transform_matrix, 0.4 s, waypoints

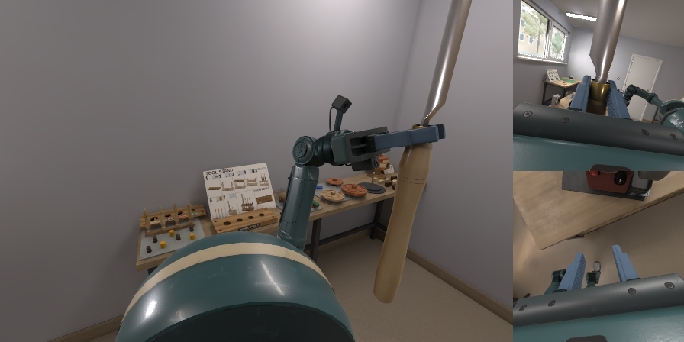R 389 -279 331, 32 4 -95, 9 -100 -1, 44. L 336 342 606, 46 -83 32, -87 -48 1, 26. Base. Head 80 20. Camera 46 92 659, 16 93 -34, 98 -17 0
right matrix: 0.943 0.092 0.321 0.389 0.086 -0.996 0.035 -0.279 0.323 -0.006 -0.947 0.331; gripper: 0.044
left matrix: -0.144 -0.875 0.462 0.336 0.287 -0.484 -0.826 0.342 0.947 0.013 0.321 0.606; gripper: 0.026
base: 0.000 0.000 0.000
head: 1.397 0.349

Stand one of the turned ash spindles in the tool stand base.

right matrix: 0.942 0.092 0.323 0.389 0.086 -0.996 0.035 -0.279 0.325 -0.006 -0.946 0.332
left matrix: -0.144 -0.876 0.460 0.336 0.284 -0.482 -0.829 0.342 0.948 0.012 0.318 0.607; gripper: 0.000
base: -0.026 0.058 0.228
head: 1.391 0.350
